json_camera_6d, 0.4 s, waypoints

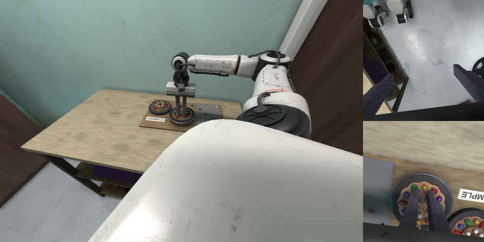R -1 -40 646, 0 73 68, -99 -10 10, 17. L -453 147 -114, 0 73 68, -49 60 -64, 128. Base. Head -61 43. Camera 485, 0 -73 -68
{"right": {"position": [-0.001, -0.040, 0.646], "rotation": [-0.140, 0.675, -0.724, -0.990, -0.096, 0.102], "gripper": 0.017}, "left": {"position": [-0.453, 0.147, -0.114], "rotation": [0.874, 0.331, -0.356, -0.486, 0.595, -0.640], "gripper": 0.128}, "base": [0.000, 0.000, 0.000], "head": [-1.063, 0.749]}

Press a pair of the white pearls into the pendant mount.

{"right": {"position": [0.001, -0.062, 0.648], "rotation": [0.149, 0.675, -0.722, -0.989, 0.100, -0.110], "gripper": 0.030}, "left": {"position": [-0.453, 0.147, -0.114], "rotation": [0.874, 0.331, -0.356, -0.486, 0.595, -0.640], "gripper": 0.128}, "base": [0.000, 0.000, 0.000], "head": [-1.063, 0.749]}
